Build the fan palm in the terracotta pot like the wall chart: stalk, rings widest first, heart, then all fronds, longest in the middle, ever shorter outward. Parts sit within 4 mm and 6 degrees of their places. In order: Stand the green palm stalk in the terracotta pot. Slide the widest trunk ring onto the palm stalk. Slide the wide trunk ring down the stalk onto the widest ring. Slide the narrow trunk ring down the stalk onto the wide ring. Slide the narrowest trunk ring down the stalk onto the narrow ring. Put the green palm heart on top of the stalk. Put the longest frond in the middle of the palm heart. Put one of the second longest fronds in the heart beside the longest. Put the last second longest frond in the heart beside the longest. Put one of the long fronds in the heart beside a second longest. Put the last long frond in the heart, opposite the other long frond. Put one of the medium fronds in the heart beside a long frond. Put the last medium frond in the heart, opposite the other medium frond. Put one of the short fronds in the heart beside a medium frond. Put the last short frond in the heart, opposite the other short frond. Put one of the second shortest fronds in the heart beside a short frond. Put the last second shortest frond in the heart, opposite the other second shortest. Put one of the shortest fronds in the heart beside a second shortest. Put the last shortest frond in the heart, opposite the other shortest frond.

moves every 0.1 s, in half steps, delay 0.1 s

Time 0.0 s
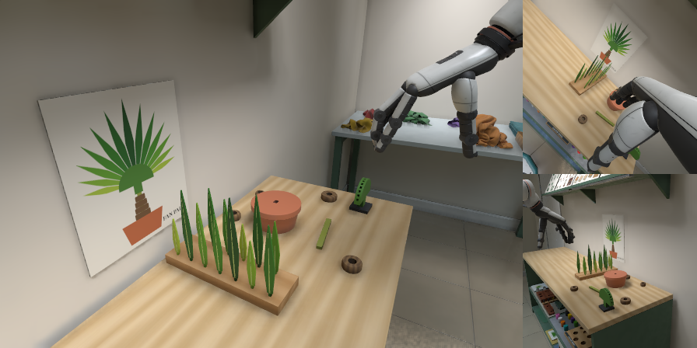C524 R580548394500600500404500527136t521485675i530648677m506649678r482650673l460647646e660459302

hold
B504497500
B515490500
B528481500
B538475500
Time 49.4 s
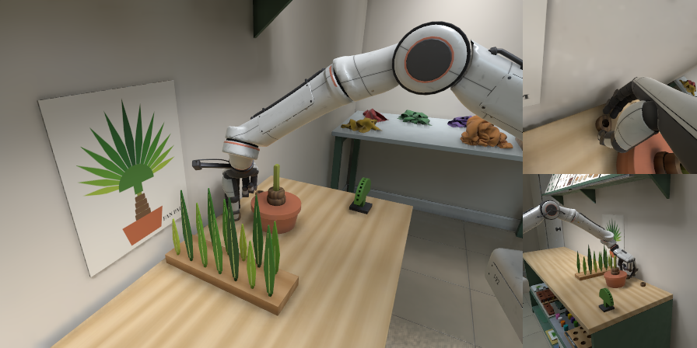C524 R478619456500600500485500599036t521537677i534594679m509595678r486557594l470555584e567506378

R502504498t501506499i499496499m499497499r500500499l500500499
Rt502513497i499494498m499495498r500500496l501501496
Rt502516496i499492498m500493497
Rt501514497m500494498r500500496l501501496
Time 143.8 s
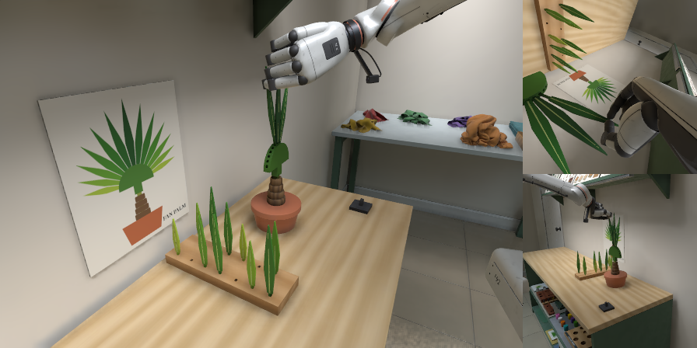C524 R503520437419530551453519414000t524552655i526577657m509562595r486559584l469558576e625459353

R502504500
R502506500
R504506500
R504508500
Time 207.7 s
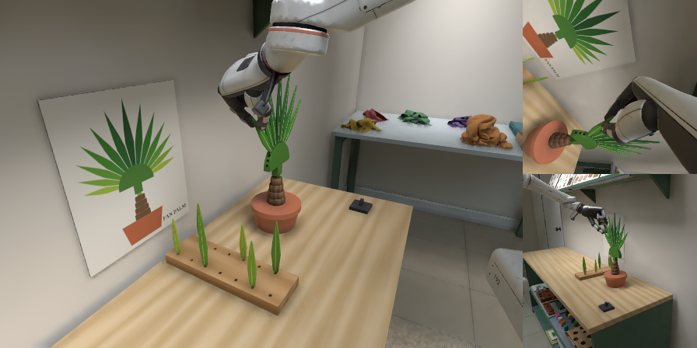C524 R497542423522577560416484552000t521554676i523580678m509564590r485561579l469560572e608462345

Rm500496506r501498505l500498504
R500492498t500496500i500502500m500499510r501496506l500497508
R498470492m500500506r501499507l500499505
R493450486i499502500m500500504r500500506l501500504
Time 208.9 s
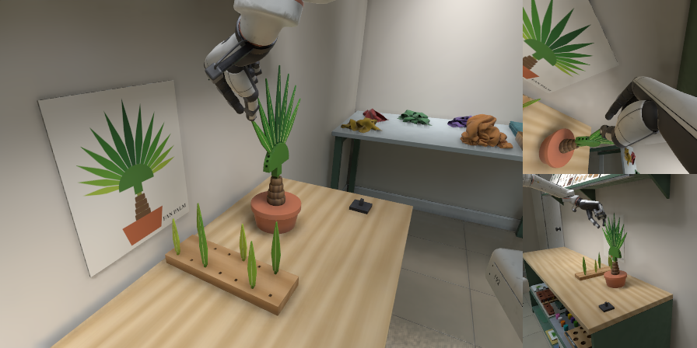C524 R490534414521585549435475572004t521548676i522585678m509561604r486557594l469556584e601464344

R479528481493530518500
R479532483493532518500
R481534485493532518500
R481536485495530518500
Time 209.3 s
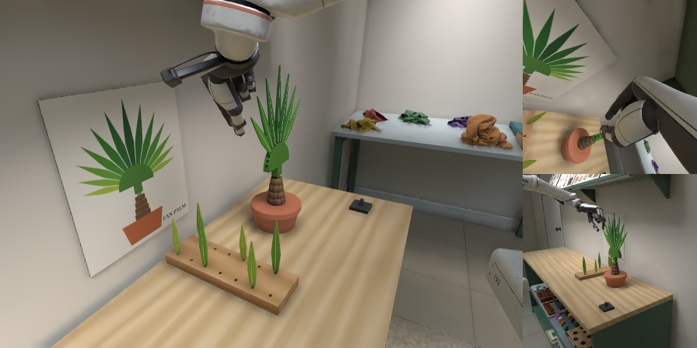C524 R485540409519590539458472586004t521548676i522585678m509561605r486557594l470555584e592469344

R481538485495530518500
R481540485495532518500i501500500
R481540485495532518500
R481540485495532520500
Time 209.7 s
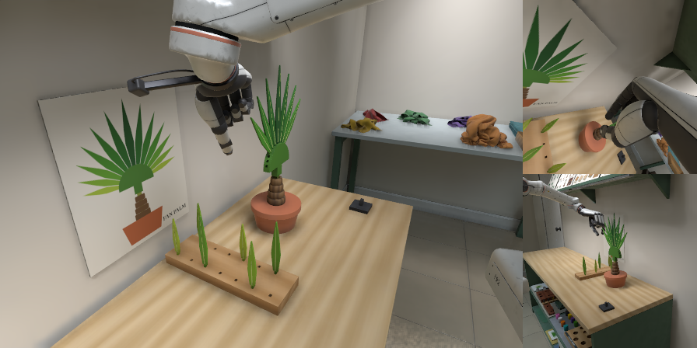C524 R480549405514594531484472595004t521548676i522585678m508561605r486557594l470555584e582475344

R483540485495530518500
R485542485497530518500i499500500
R483544485497532518500
R483544485497532518500
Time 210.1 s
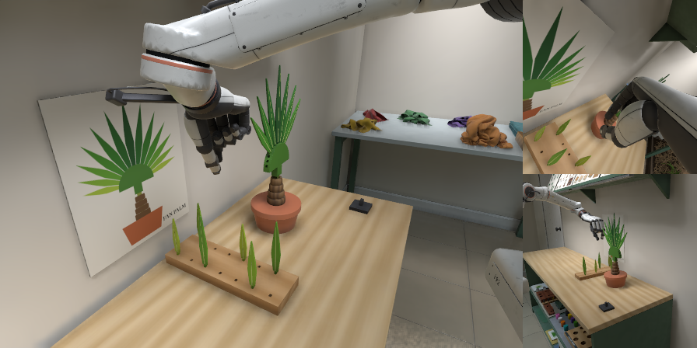C524 R476558402506597525511474596004t521548676i523585678m508561605r486557594l470555584e573482344

R483544485497532518500
R485544483497530518500
R485544483497532520500
R485542483497530518500
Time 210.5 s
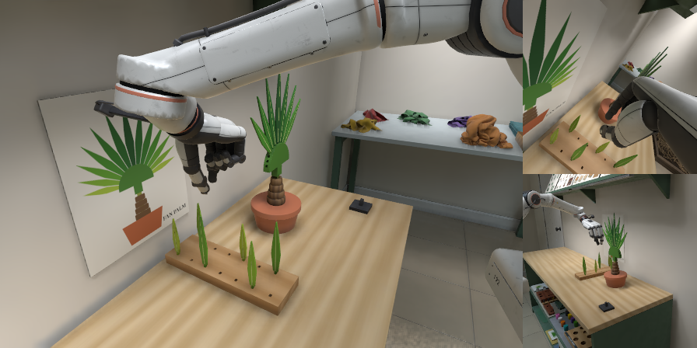C524 R471568398499597523538480590004t521548676i522585678m508561605r486557594l470555584e565491344

R485540485497528516500
R487536487497526516500
R491526491497520512500
R498514494499512508500
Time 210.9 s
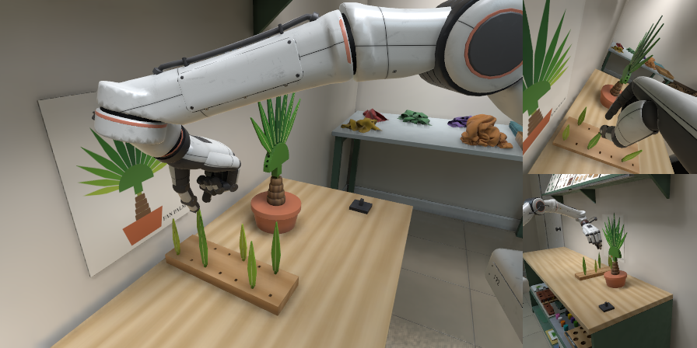C524 R467578394491597522560488579004t521548676i522585678m508561605r486557594l470555584e558501344

R500504498
R502500500
hold
hold
R506504502500496502500
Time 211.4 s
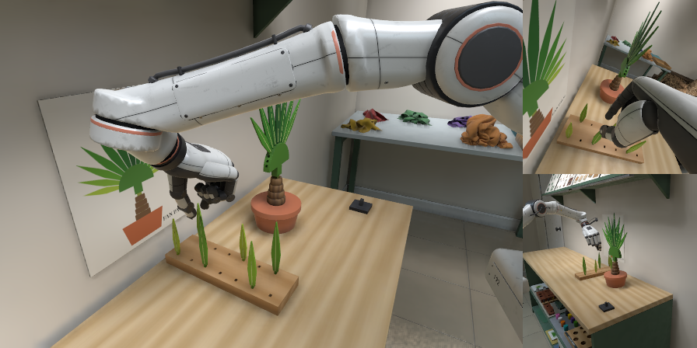C524 R466580393488597522564490576004t521548676i522585678m508561605r486557594l470555584e557503343

R510516499500492504500
R510542497
R506562498500498502500t500502500i501498500
R502560500t500504500i501496500
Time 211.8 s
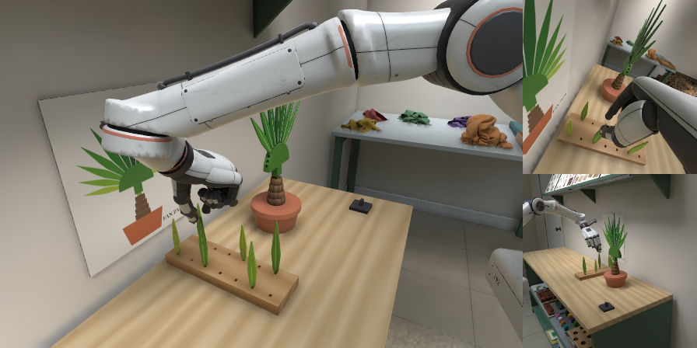C524 R467584393486597522562491578004t521548676i522585678m508561605r486557594l470555584e559500343

R502538500t500504500i501496500
R504518500t500504500i500496500
Rt500504500i500496500
Rt500504500i500496500
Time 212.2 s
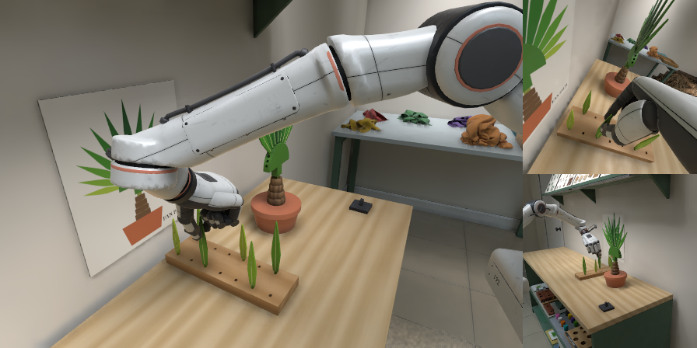C524 R467594393486596522561491578000t522552676i524581678m508561605r486557594l470555584e557503343

Rt500504500i500496500
Rt500504500i500495500
Rt500503499i500496499r500500499
Rt501509497i502490496m501500496r500500496l500501497
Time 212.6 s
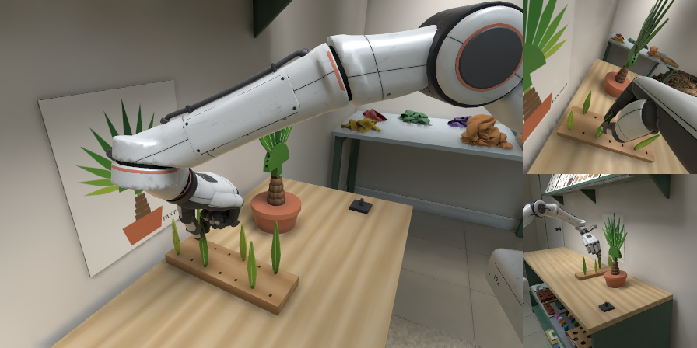C524 R467594393486596522561491578000t522555677i523578679m508561605r486557594l470555584e557503343

Rt501516494i503485493m501500495l501500496
Rt502517494i503484494r500500496l501501496
Rt501517494i502483494m500500495r500500496l501501496
Rr500500496
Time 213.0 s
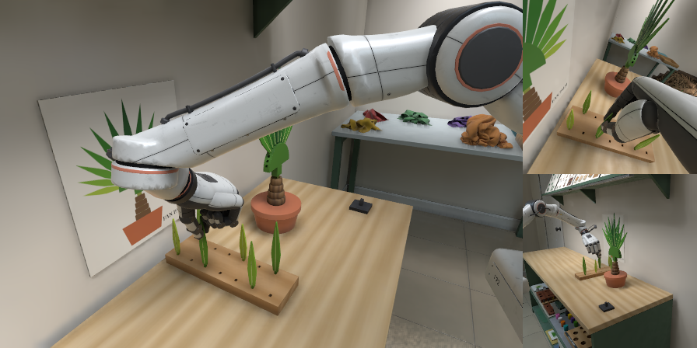C524 R467594393486597522561491578000t522557676i524576678m509562601r486557591l470556581e557503343

Rm500500496r500501496l500501497
Rm500500496r500501496l500501497
hold
R502494500m500500496r500501496l500501497
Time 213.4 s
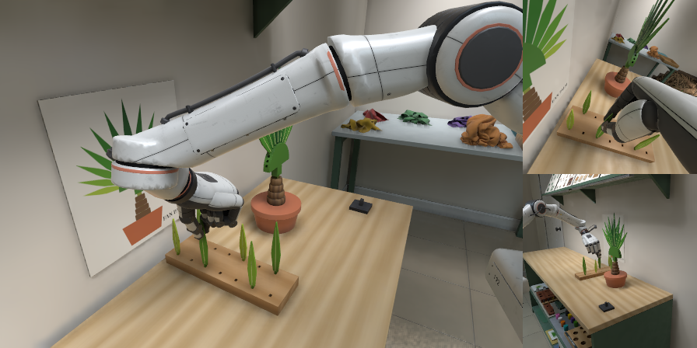C524 R467594393486597522561491578000t521557676i523576678m509562595r486558585l470558576e557503343

R502476500m500501496r499501496l500501497
R506456502498500500500
R526436504488496501500m500502498r499502498
R551428511478492501500
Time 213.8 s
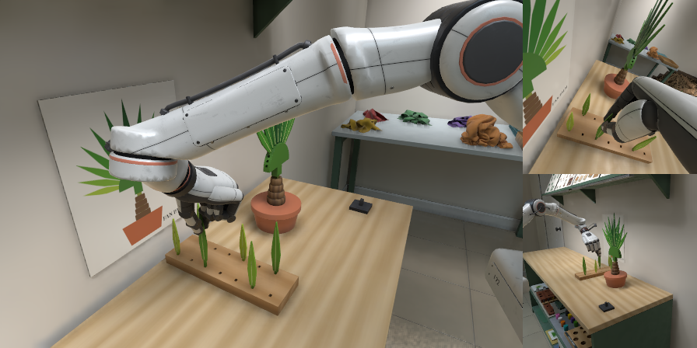C524 R467590393486597522561492579000t521557676i523576678m509563591r486559581l469559573e558501343

R569422516470490502500
R581424519468490502500
R588426529468488504500
R588432537470486504500
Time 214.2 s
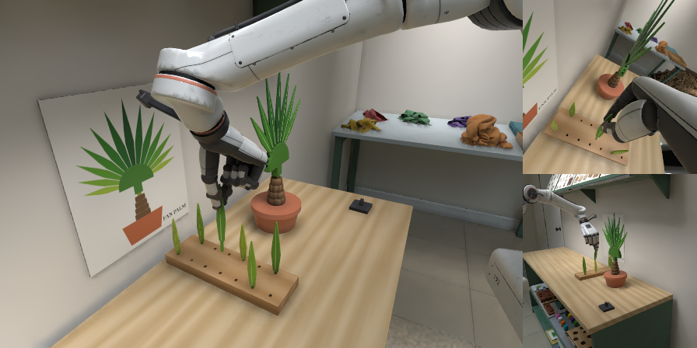C524 R478576394484599504557506582000t521557676i523576678m509564590r485560580l469559573e575481348

R587440547470486506500
R586448557472484506500
R578458563476482507500
R568466566479482509500
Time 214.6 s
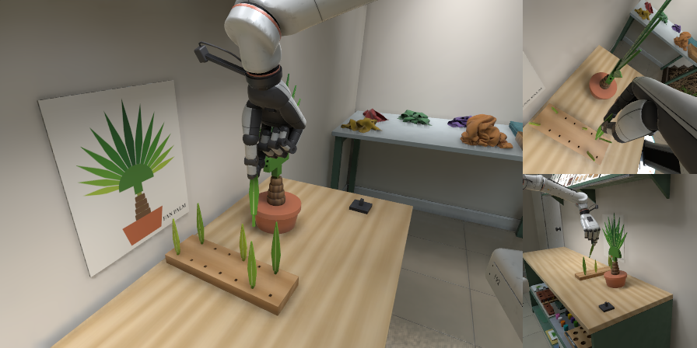C524 R499561403480595477545530584000t521557676i523576678m509564590r485560580l469559573e596468353

R562472566481482511500
R558476566485484513500
R552480565487484513500
R550484563489482515500
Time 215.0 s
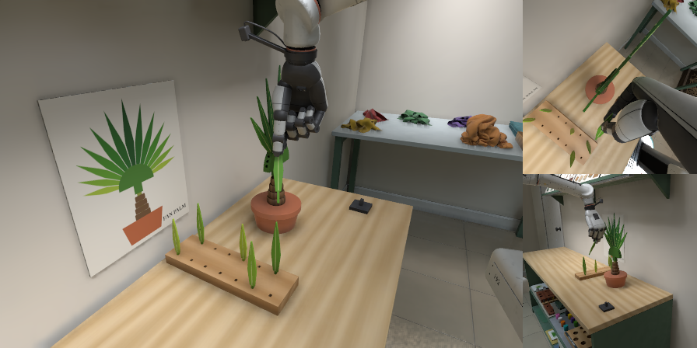C524 R510555415477589462531544584000t521557676i523576678m509564590r485560580l469559573e606464357

R548488563489484515500
R548490563491484517500
R544492561493484518500
R542492560493484518500
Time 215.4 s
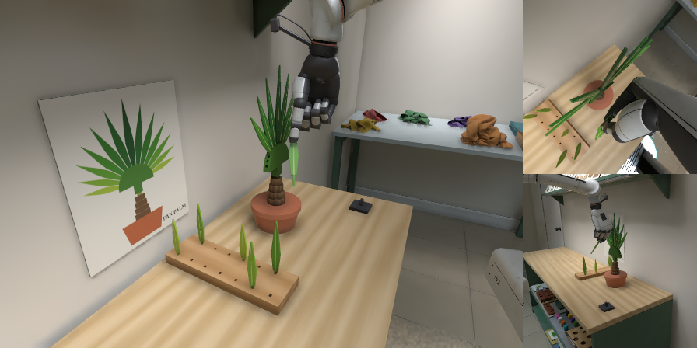C524 R521552430472581449513556582000t521557676i523576678m509564590r485560580l469559573e611464363

R540494560495484520500
R538496560495486522500
R536496560497486522500
R534498558500486524500
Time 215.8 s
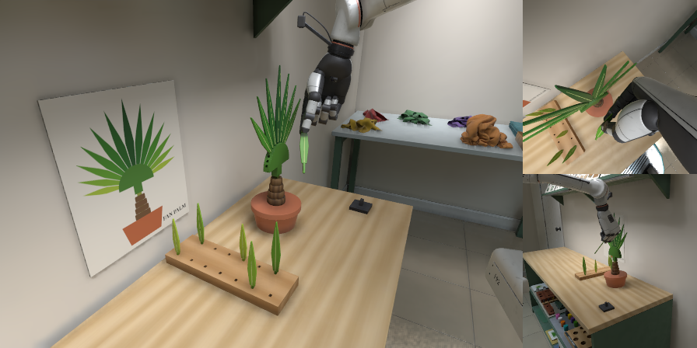C524 R529550444468574441494561579000t521557676i523576678m509564590r485560580l469559573e613466370

R530498558500484526500
R526498561500484528500
R520500561502484530500
R516500559504486532500
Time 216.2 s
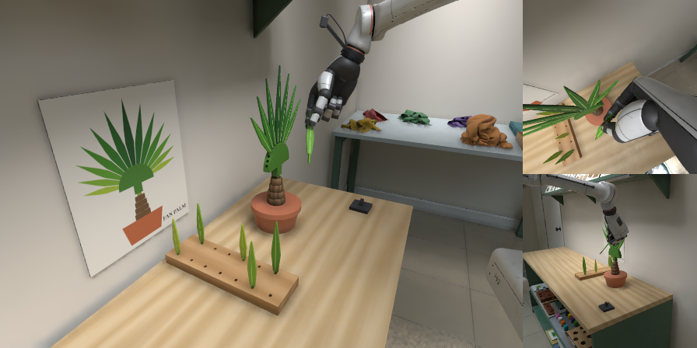C524 R535550457462566435472559576000t521557676i523576678m509564590r485560580l469559573e615471381

R510500558504486534500
R505498556504484534500
R501498552506486536500
R497496546506488536500
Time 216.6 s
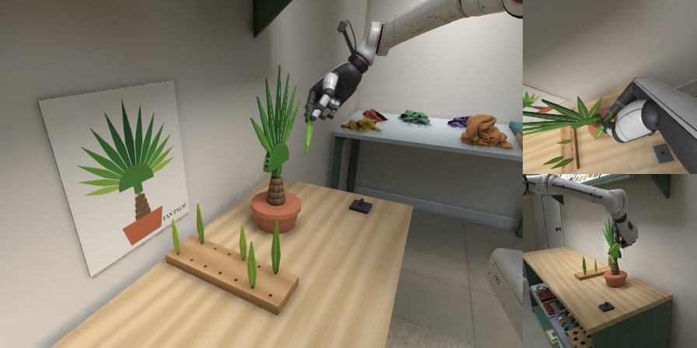C524 R536549470456558432449547572000t521557676i523576678m509564590r485560580l469559573e617480394

R495496540506488536500
R492494539508488538500
R490494535508490538500
R490492527506490536500
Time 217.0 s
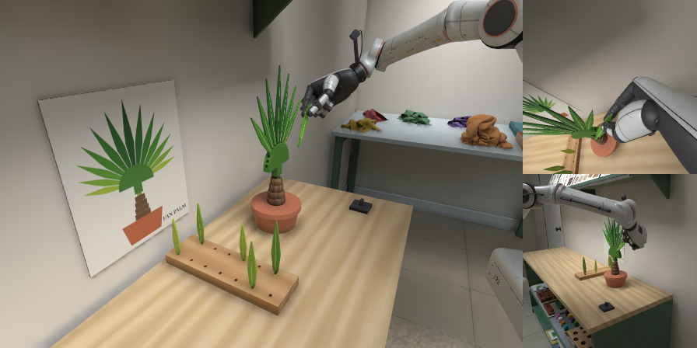C524 R535548481449550429432527568000t521557676i523576678m509564590r485560580l469559573e618492406

R489496513504492528500
R488502499503496522500
R485510485
R487516479
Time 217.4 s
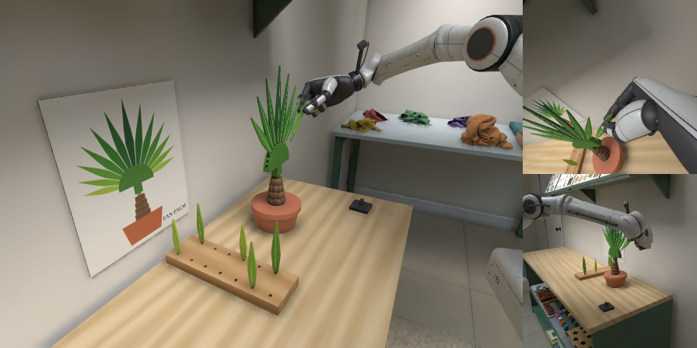C524 R532547485444542428424508564000t521557676i523576678m509564590r485560580l469559573e618501413

R491510483
hold
hold
hold
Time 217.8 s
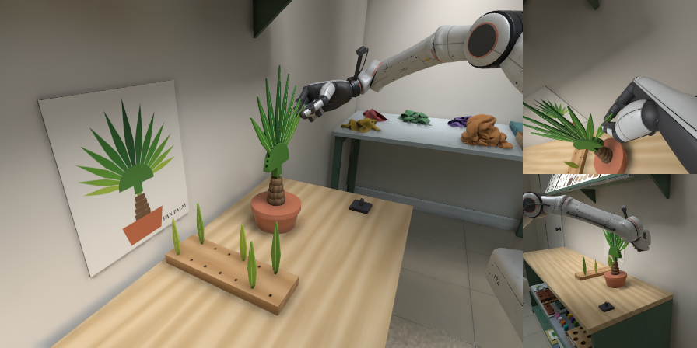C524 R530549482443540428424507564000t521557676i523576678m509564590r485560580l469559573e617499411

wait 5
R500496494
hold
hold
hold
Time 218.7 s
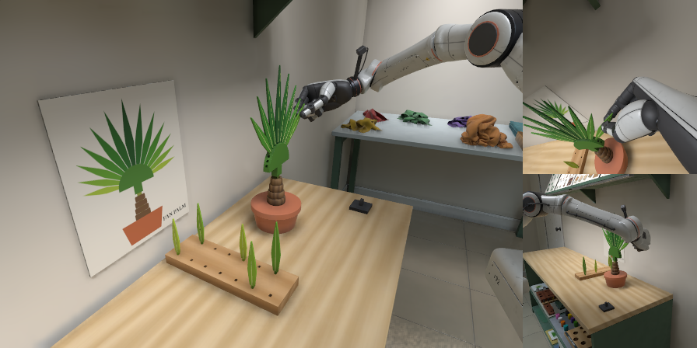C524 R530549482443540428424508564000t521557676i523576678m509564590r485560580l469559573e617499411

R502498496
R498498492
R495498490
R495500490
R498502492
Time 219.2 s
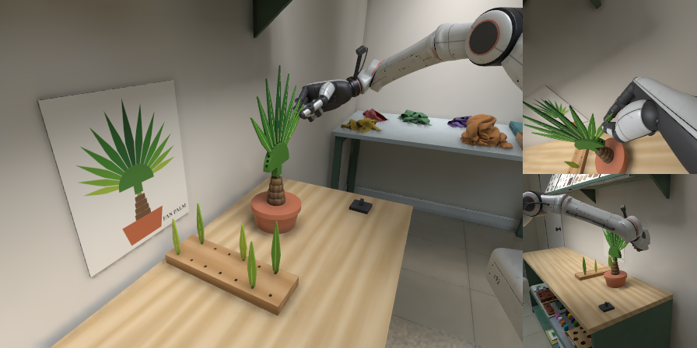C524 R529549481443540428424508564000t521557676i523576678m509564590r485560580l469559573e617498411

hold
R500500494
R500502492
R498502492
